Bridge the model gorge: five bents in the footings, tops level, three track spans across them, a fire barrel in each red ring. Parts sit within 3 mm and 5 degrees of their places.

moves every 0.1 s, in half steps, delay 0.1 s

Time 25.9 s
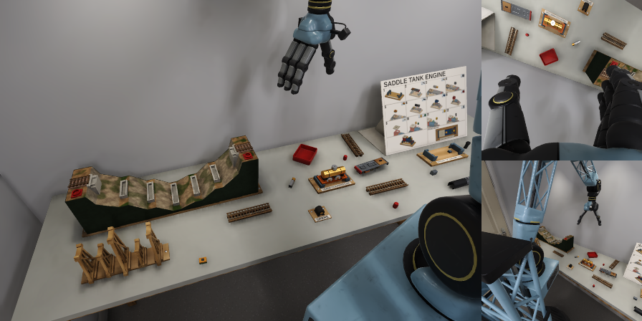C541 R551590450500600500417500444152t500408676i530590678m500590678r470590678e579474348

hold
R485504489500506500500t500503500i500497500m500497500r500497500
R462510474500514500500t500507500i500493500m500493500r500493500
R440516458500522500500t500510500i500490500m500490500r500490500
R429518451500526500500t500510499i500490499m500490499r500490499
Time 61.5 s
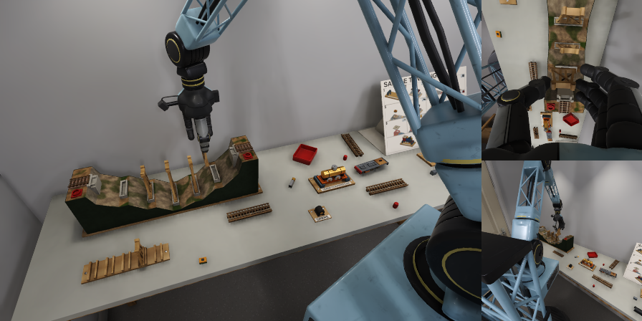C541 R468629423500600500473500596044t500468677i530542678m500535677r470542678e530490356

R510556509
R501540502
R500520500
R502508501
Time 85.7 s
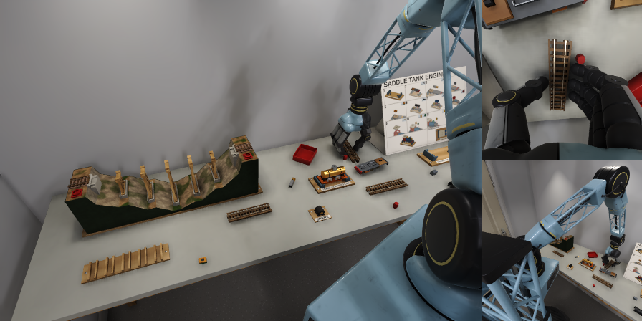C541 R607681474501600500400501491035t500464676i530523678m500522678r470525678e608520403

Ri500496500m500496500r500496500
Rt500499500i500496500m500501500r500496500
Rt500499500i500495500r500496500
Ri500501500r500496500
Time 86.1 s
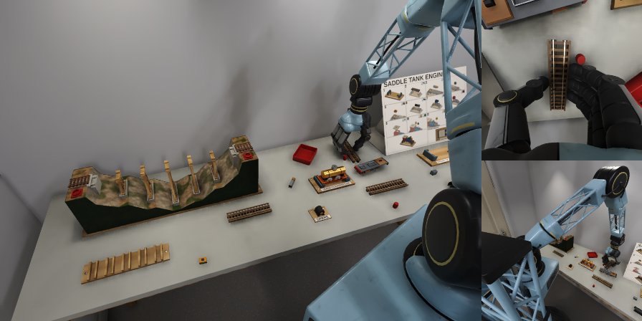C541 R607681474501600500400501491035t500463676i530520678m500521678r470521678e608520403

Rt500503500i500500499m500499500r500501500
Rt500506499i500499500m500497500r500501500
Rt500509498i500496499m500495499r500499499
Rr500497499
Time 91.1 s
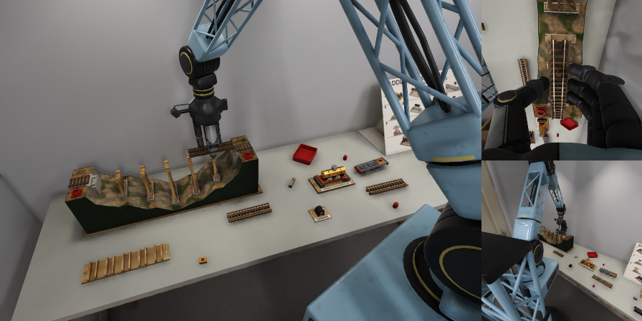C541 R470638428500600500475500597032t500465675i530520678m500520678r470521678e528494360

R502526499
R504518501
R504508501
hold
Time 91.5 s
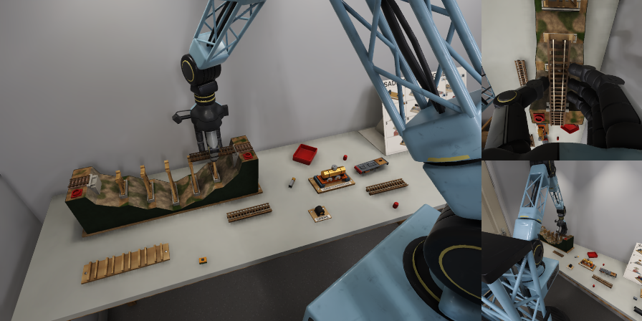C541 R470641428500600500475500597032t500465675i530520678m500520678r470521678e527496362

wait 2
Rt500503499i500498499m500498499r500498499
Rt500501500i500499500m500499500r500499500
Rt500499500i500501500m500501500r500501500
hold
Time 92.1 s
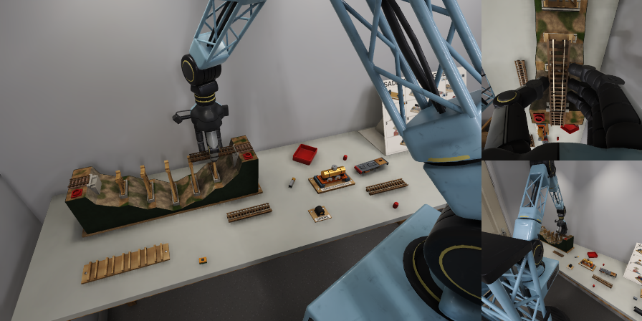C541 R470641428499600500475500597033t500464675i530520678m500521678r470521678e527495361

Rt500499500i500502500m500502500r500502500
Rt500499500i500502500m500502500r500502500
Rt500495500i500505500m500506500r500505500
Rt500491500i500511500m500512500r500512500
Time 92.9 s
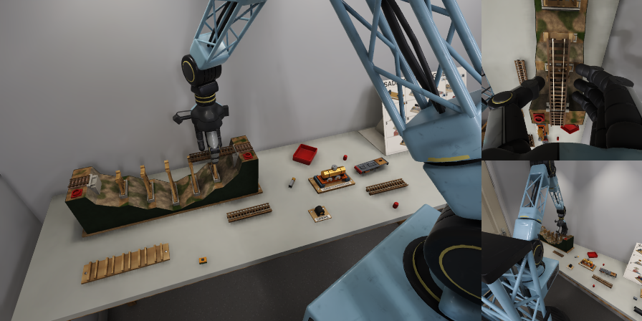C541 R471642428500600500475500597057t500455675i530536678m500536678r470535678e527496362

Rt500503500
Rt500503500
Rt500503500
Rt500504500
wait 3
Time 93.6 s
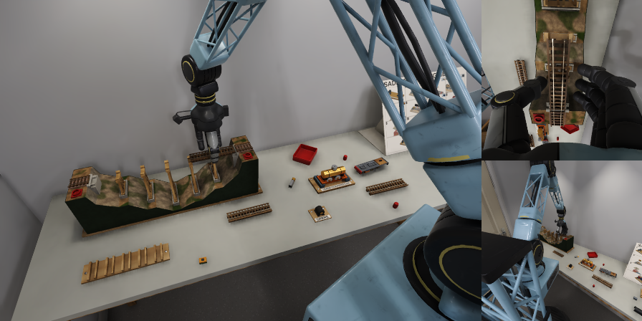C541 R471642428500600500475500597052t500461676i530536678m500537678r470536678e527496362

hold
R500482500
R506464500
R534452498
R566458495
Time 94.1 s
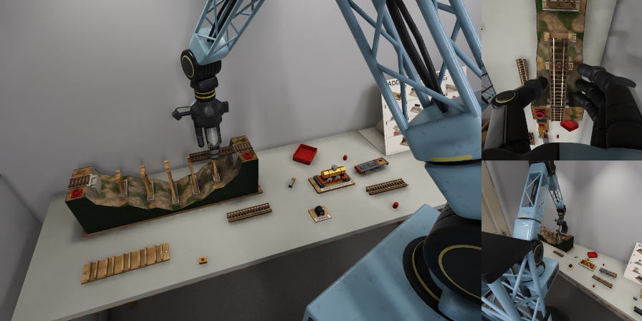C541 R473636428499600500475500597052t500461676i530536678m500537678r470536678e530492359

R598468494
R613480493501500498500
R619490493
R617498492
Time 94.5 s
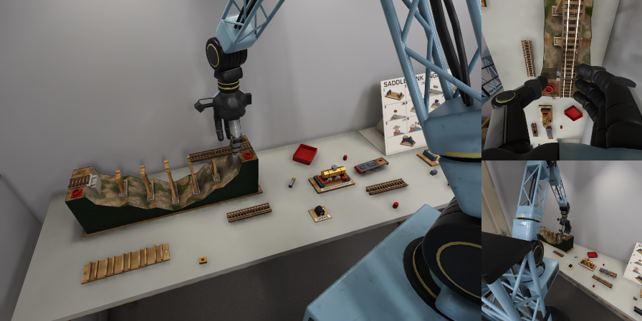C541 R494631426500600500475499597052t500461676i530536678m500537678r470536678e542484355

R615504493
R615508493
R615510493
R616512491
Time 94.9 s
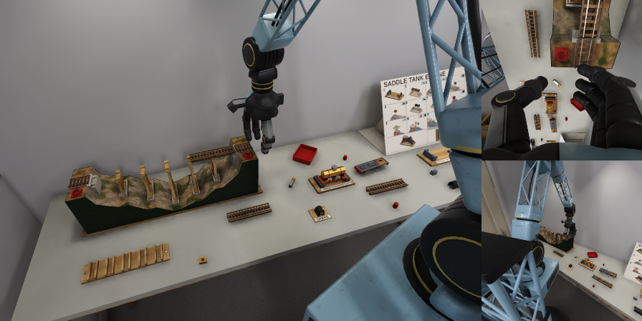C541 R517633425500600500475500597052t500461676i530536678m500537678r470536678e553480353

R615514493
R613516493
R612518495
R613520493
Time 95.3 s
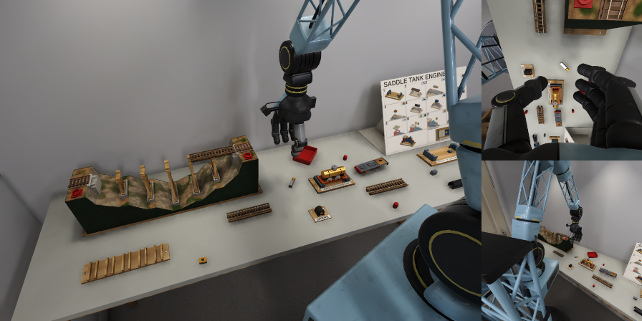C541 R541636423500600500475500597052t500461676i530536678m500537678r470536678e562477352

R613522493
R613522493500502500500
R613522493
R613524493
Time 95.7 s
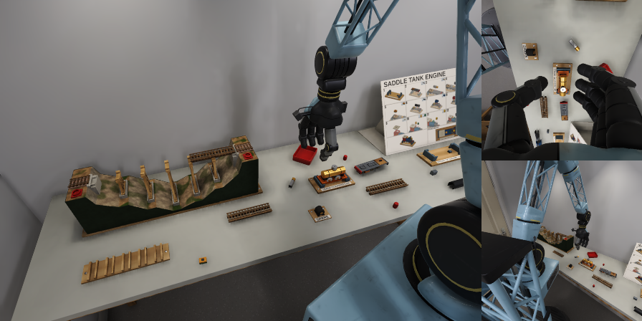C541 R564640422499600500476500597052t500461676i530536678m500537678r470536678e571477354

R612526495
R612526495
R613526493
R613526493
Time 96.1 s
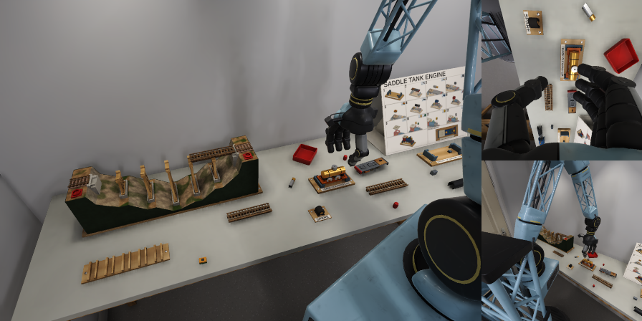C541 R586645420499600500476500597052t500461676i530536678m500537678r470536678e581478359

R611528492
R611530494
R611530494
R611530494
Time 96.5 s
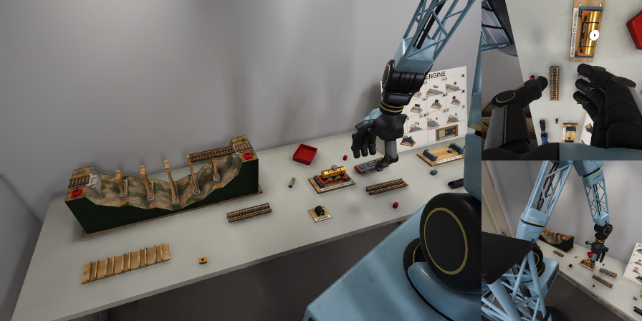C541 R609651419499600500476500597052t500461676i530536678m500537678r470536678e592482364

R598528494
R579526495
R545522497
R515518498
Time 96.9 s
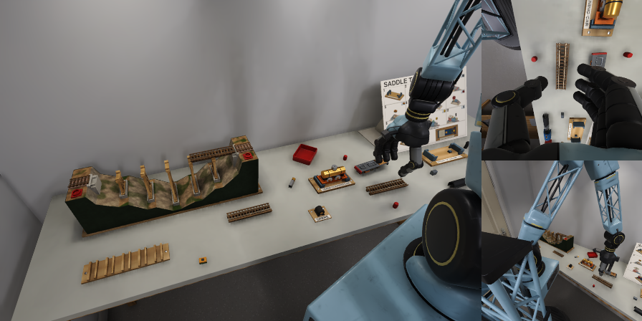C541 R626657418499600500476500597052t500461676i530536678m500537678r470536678e603485368

R500510500
R498504501
hold
hold
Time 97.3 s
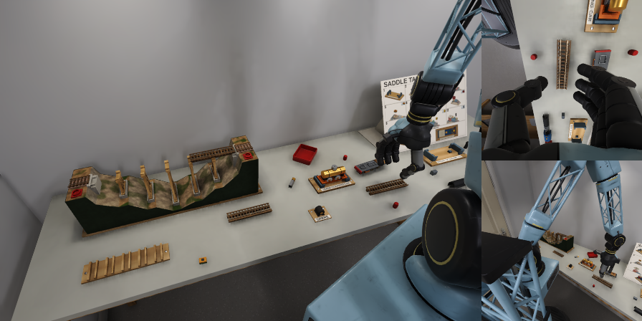C541 R626658418500600500476500597052t500461676i530536678m500537678r470536678e603486370

R499518504
R500538506
R500566506
R500580506502500501500
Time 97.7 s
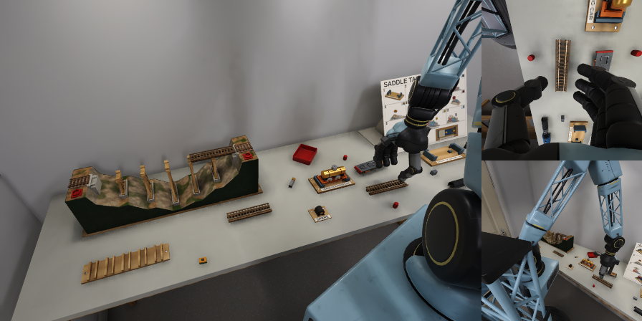C541 R626665419500600500476500597052t500461676i530536678m500537678r470536678e605491375

R499582502
R499570502
R500550500
R500530500
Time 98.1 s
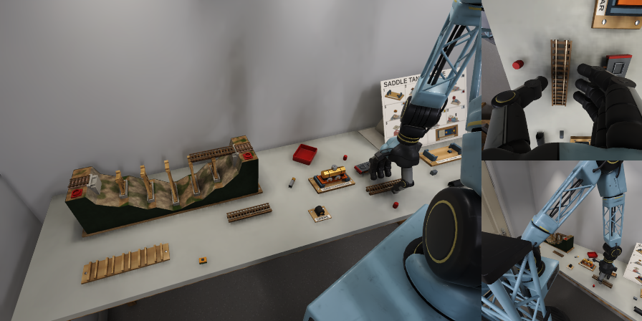C541 R626680419500600500476500597052t500461676i530536678m500537678r470536678e610501386

R500514500
R500504500
hold
hold
Rt500503500i500497500m500497500r500497500
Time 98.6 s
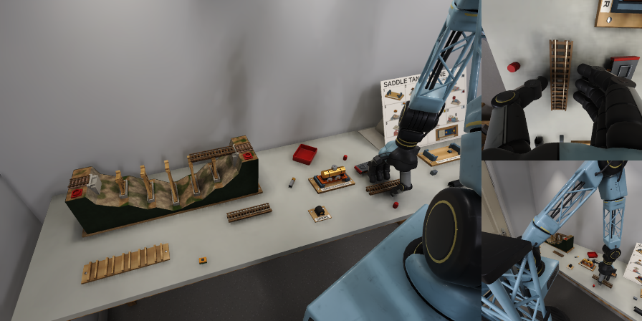C541 R626681419500600500476500597052t500461676i530536678m500537678r470536678e611502387

Rt500505500i500495500m500495500r500496500
Rr500496500
Rt500505500i500495500m500495500r500496500
Rt500505500i500495500m500496500r500496500
Rt500505500i500495500m500496500r500496500
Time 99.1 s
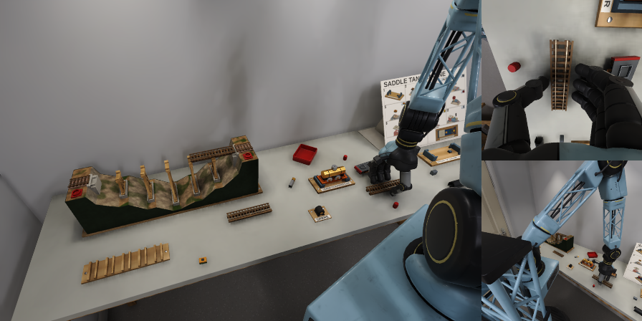C541 R626681419500600500476500597044t500464676i530531678m500531678r470532678e610502387

Rt500505500i500495500m500496500r500496500
Rt500505500i500495500m500496500r500496500
Rt500505500i500495500m500496500r500496500
Rt500505500i500495500m500496500r500496500
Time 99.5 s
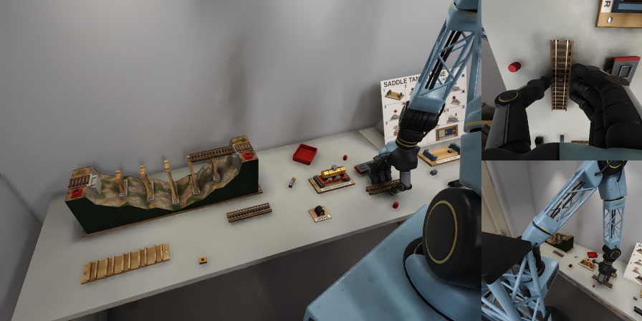C541 R626681419500600500476500597036t500467676i530525678m500526678r470527678e610502387

Rt500502500i500495500m500496500r500496500
Rt500501500i500501500m500496500r500500501
Rt500503499i500499499m500501500
Rt500506498i500498499m500500499r500499499
Rt500510498i500496499m500498499r500497499
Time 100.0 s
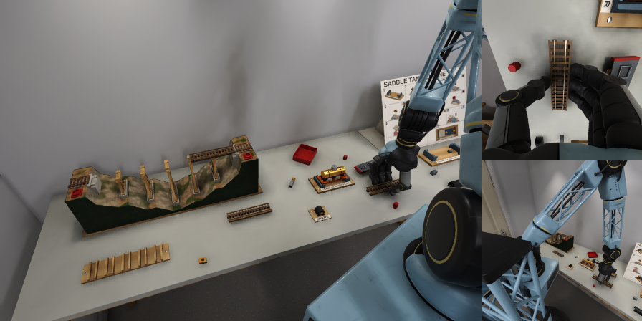C541 R626681419500600500476500597034t500467676i530523678m500524678r470525678e610502387

Ri500496499m500496499
Rt500509498
Rt500508498i500495499
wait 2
R500484500
R500464500
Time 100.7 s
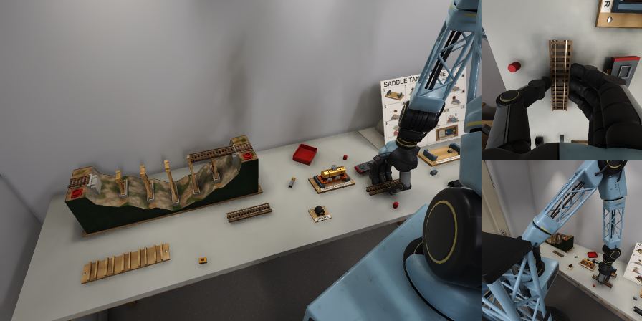C541 R626681419500600500476500597032t500468676i530523678m500524678r470525678e610501386

R498434499
R492414498
R476400497
R456398495
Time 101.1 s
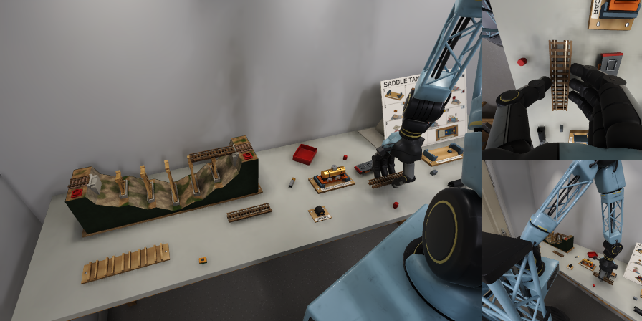C541 R625667419500600501476499597032t500469676i530523678m500524678r470525678e604490374

R430408495
R414422495498500499500
R399440494
R393450494
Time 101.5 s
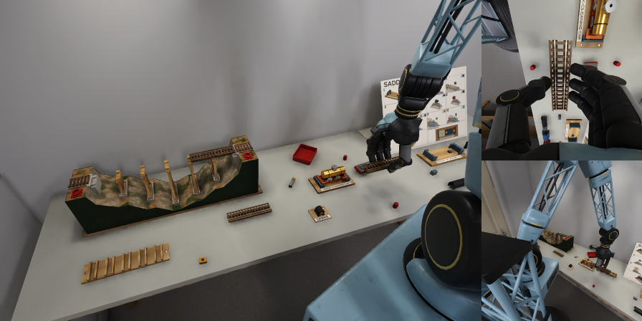C541 R610649418500600501476499597032t500469676i530523678m500524678r470525678e591479360

R387460493
R385466494
R383472493
R383476493
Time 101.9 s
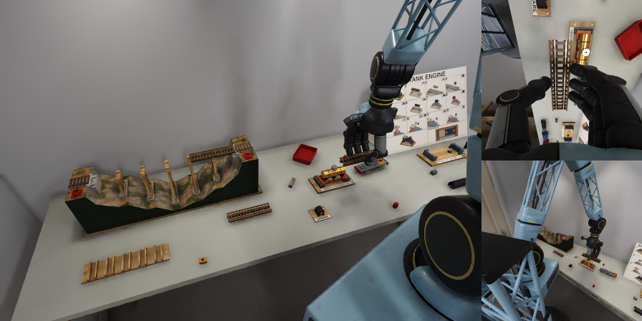C541 R587641417500600501476499597032t500469676i530523678m500524678r470525678e579475352

R383478493
R383480493
R383482493500500500500
R383486493
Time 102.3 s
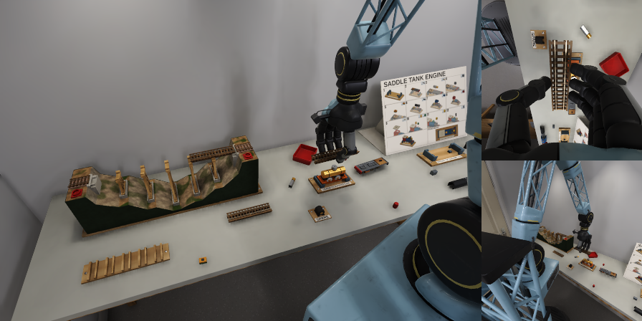C541 R564637416500600501476499597032t500469676i530523678m500524678r470525678e570474347

R383488493
R383488493
R383488493
R381490493
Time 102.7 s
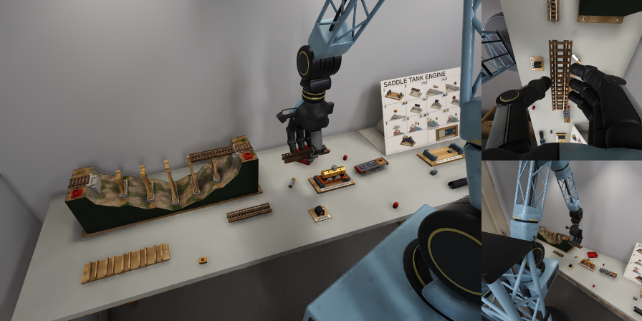C541 R540634415501600501476500597032t500469676i530523678m500524678r470525678e562475346

R380492495
R381494493
R383494493r500496498
R381494493
